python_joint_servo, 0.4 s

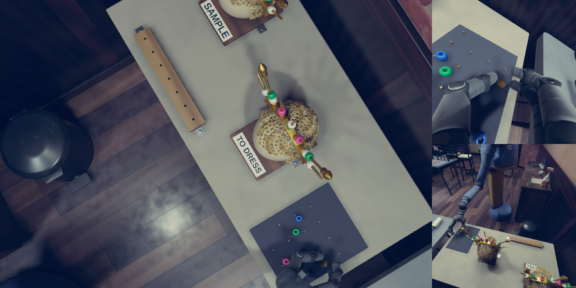R joints -14 19 58 94 -16 -48 97, 385 -1028 45, 39 -68 -62, -66 -67 33, 26, tips 0 -25 176, 15 23 178, -15 24 178. Torso joints 787. Base. Camera 574 -757 1520, 9 1 -100, -2 -100 -1
arm.servo_j([-0.248, 0.325, 1.011, 1.648, -0.282, -0.844, 1.691])
arm.gripper.move(0.026)
arm.move_thumb(0.000, -0.025, 0.176)
arm.move_index(0.015, 0.023, 0.178)
arm.move_middle(-0.015, 0.024, 0.178)
torso.move(0.787)
base.move(0.000, 0.000, 0.000)

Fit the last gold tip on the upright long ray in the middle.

arm.servo_j([-0.248, 0.321, 1.004, 1.635, -0.267, -0.828, 1.681])
arm.gripper.move(0.025)
arm.move_thumb(0.000, -0.024, 0.177)
arm.move_index(0.015, 0.021, 0.178)
arm.move_middle(-0.015, 0.021, 0.178)
